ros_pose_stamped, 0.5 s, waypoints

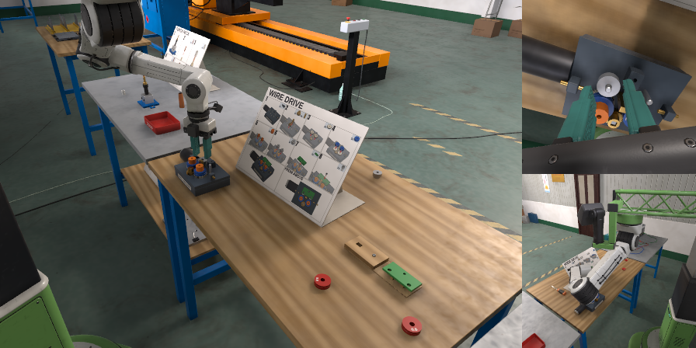R 587 19 87, 0 0 -100, 14 -99 0, 34. Base. Camera -229 -779 695, 70 48 -52, 57 -82 0
pose: {position: {x: 0.5866, y: 0.0193, z: 0.0872}, orientation: {x: -0.998, y: -0.069, z: 0.000, w: 0.002}}
gripper: {position: 0.0345}
base: {forward: 0.0000, left: 0.0000, turn_left: 0.000}

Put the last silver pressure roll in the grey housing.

pose: {position: {x: 0.6002, y: -0.0435, z: 0.2210}, orientation: {x: -0.939, y: -0.345, z: -0.002, w: 0.000}}
gripper: {position: 0.0445}
base: {forward: -0.0002, left: 0.0000, turn_left: 0.000}
